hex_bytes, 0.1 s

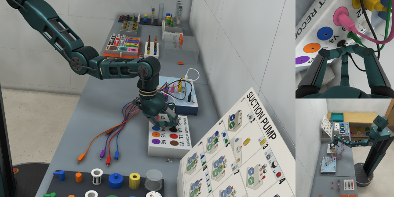R 142 627 980, 66 73 16, 68 -68 29, 3, tips 0 -4 149, 11 6 150, -11 6 150. Base. Camera 705, 4 48 88, 100 -9 0

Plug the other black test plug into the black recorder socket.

8037E3818800800800F52800800800800800800800800800800800800
